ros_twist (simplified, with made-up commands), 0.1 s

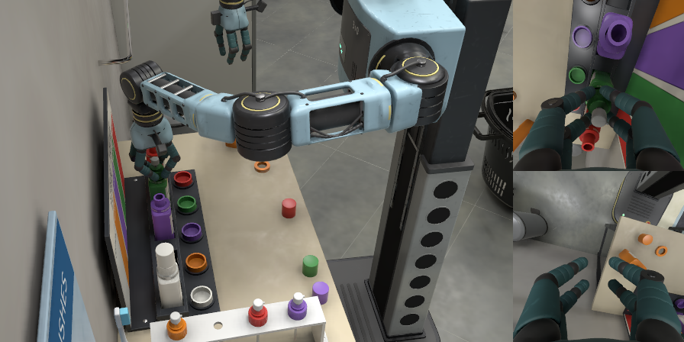R 337 -294 1000, 0 0 -100, -32 95 0, 28, tips 19 -22 131, 19 22 131, -19 22 131, -19 -22 131. L 540 55 934, -1 0 -100, 96 27 -1, 4, tips 20 9 129, 19 -12 130, -19 -6 129, -19 11 130. Base. Camera 460 1059 1789, -10 -75 -66, -99 13 0

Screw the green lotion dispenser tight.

right_twist: {linear: {x: 0.000, y: 0.000, z: 0.000}, angular: {x: 0.00, y: 0.00, z: 0.00}}
right_gripper: {position: 0.028}
right_thumb: {thumb_x: 0.000, thumb_y: 0.000, thumb_z: 0.000}
right_index: {index_x: 0.000, index_y: 0.000, index_z: 0.000}
right_middle: {middle_x: 0.000, middle_y: 0.000, middle_z: 0.000}
right_ring: {ring_x: 0.000, ring_y: 0.000, ring_z: 0.000}
left_twist: {linear: {x: 0.000, y: 0.007, z: -0.002}, angular: {x: -0.01, y: 0.06, z: 3.70}}
left_gripper: {position: 0.000}
left_thumb: {thumb_x: 0.000, thumb_y: 0.000, thumb_z: 0.000}
left_index: {index_x: 0.000, index_y: 0.000, index_z: 0.000}
left_middle: {middle_x: 0.000, middle_y: 0.000, middle_z: 0.000}
left_ring: {ring_x: 0.000, ring_y: 0.000, ring_z: 0.000}
cmd_vel: {linear: {x: 0.000, y: 0.000}, angular: {z: 0.00}}
